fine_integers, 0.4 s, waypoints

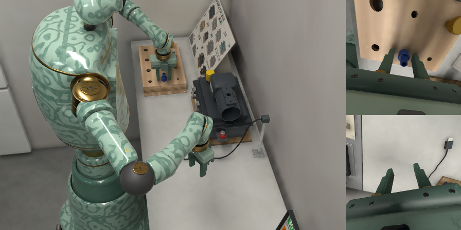R 387 -309 181, 1 -1 -100, -55 84 -1, 46. L 305 311 58, 0 0 -100, 100 6 0, 40. Base. Camera 245 -1229 1397, 4 70 -72, 100 -7 -1
38681,-30883,18106,-8993,30027,-173,4620,30525,31137,5836,-21561,-22825,22,4003,0,0,0

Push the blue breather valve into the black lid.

38699,-30894,18092,-8992,30027,-170,4620,30539,31134,5856,-21565,-22832,15,3,-9,0,0
